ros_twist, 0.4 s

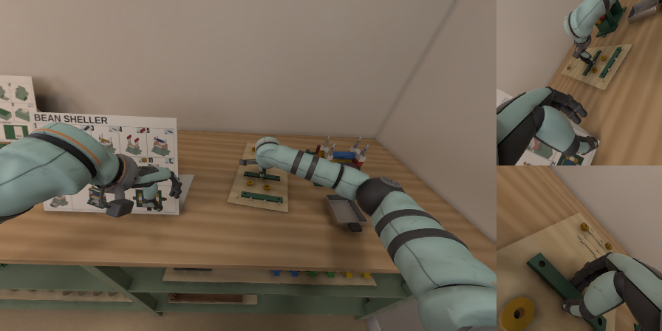R 647 -220 20, 0 0 -100, 91 -41 0, 20, tips 12 22 105, 20 54 106, 5 54 106. L 459 86 162, 0 0 -100, -76 65 0, 30, tips 12 -18 105, 20 -61 105, 5 -61 105. Base. Camera 174 -22 475, 75 -22 -63, -24 -97 4

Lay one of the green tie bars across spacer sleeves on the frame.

right_twist: {linear: {x: 0.002, y: 0.001, z: 0.035}, angular: {x: 0.00, y: 0.00, z: 0.00}}
right_gripper: {position: 0.002}
right_thumb: {thumb_x: 0.004, thumb_y: 0.038, thumb_z: -0.017}
right_index: {index_x: -0.003, index_y: -0.018, index_z: -0.008}
right_middle: {middle_x: -0.001, middle_y: -0.018, middle_z: -0.007}
left_twist: {linear: {x: 0.002, y: 0.000, z: -0.001}, angular: {x: 0.00, y: 0.00, z: 0.00}}
left_gripper: {position: 0.030}
left_thumb: {thumb_x: 0.000, thumb_y: 0.000, thumb_z: 0.000}
left_index: {index_x: 0.000, index_y: 0.000, index_z: 0.000}
left_middle: {middle_x: 0.000, middle_y: 0.000, middle_z: 0.000}
cmd_vel: {linear: {x: 0.000, y: 0.000}, angular: {z: 0.000}}
